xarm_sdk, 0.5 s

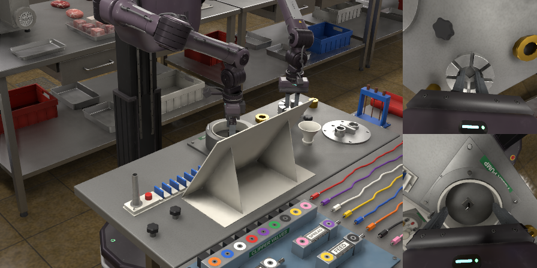R 381 49 64, 1 -1 -100, -76 65 -1, 107. L 346 420 27, 0 0 -100, -68 -74 0, 22. Base. Camera 1596 -1192 1013, -65 59 -49, 67 75 1
right.set_servo_cartesian([380.7, 48.9, 63.6, -179.5, -0.1, -130.4])
right.set_gripper_position(829)
left.set_servo_cartesian([345.9, 420.0, 27.4, 179.9, -0.1, -42.6])
left.set_gripper_position(171)
base.move(0.0, 0.0, 0.0)

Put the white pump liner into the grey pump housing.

right.set_servo_cartesian([380.6, 49.1, 60.1, -179.5, 0.0, -130.4])
right.set_gripper_position(850)
left.set_servo_cartesian([345.1, 419.4, 28.4, 179.9, -0.1, -42.6])
